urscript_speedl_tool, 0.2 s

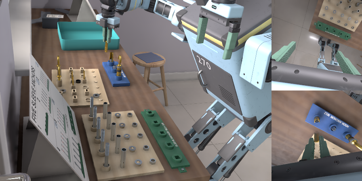R -99 522 1495, 0 100 0, 85 0 -53, 14. L 235 270 795, 0 100 0, -41 0 91, 110. Base. Camera 689, 4 47 88, 100 -9 0

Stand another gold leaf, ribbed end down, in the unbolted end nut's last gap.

speedl(in_tool([0.058, 0.013, 0.018, 0.00, -0.01, 0.64]), a=5) # right
rq_move(254) # right
speedl(in_tool([0.000, 0.000, 0.000, 0.00, 0.00, 0.00]), a=5) # left
rq_move(0) # left
set_base([0.000, 0.000, 0.00])
